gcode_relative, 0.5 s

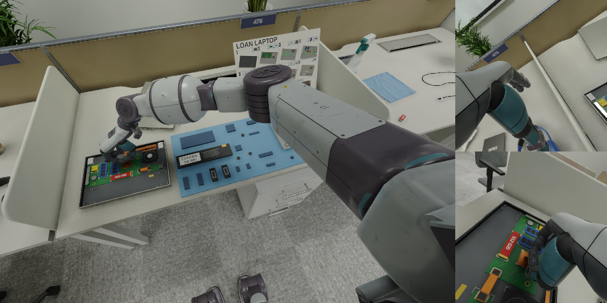R 653 272 774, -15 4 -99, -1 100 4, 0, tips 24 50 132, 28 65 135, 9 56 78. L 641 580 1021, 0 0 -100, -100 0 0, 119, tips 21 13 152, 30 -130 154, 6 -130 154. Base. Head -17 58. Camera 179 -20 1434, 51 -15 -85, -29 -96 0

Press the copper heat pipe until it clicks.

T1 G91 G1 X0.1 Y0.6 Z-7.7
T1 M100 (thumb) -1.2 -6.7 2.9
T1 M100 (index) -1.0 6.1 3.0
T1 M100 (middle) 0.0 -1.8 5.6
